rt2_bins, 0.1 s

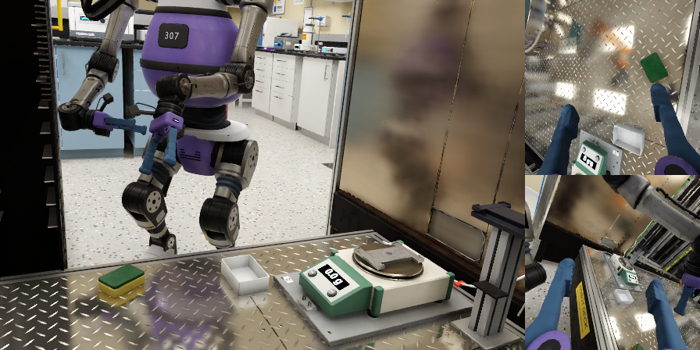R 386 17 326, -30 95 -7, 89 30 35, 100. L 645 269 307, 58 16 -80, -35 -84 -42, 100. Camera 1473 845 598, -90 -33 -29, -37 93 7

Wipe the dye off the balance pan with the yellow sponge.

0 128 128 128 128 128 128 0 134 123 128 114 128 133 0
